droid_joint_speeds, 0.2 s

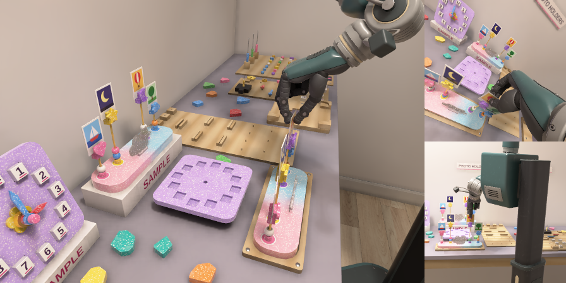R joints 93 26 -116 134 50 -105 146, 400 -66 1012, 8 -4 -100, 82 -57 9, 0, tips 14 38 125, 24 54 125, 6 53 126, -10 43 56, -22 41 51. Torso joints 801. Base. Camera 669 381 1255, -20 -83 -52, -97 23 1

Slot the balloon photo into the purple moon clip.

[0.00, 0.00, 0.00, 0.00, 0.00, 0.00, 0.00, 0.93, 0.000, -0.018, 0.002, 0.000, 0.023, 0.000, 0.000, 0.026, 0.000, 0.000, 0.000, 0.000, 0.000, 0.000, 0.000, 0.000, 0.000, 0.000, 0.00]
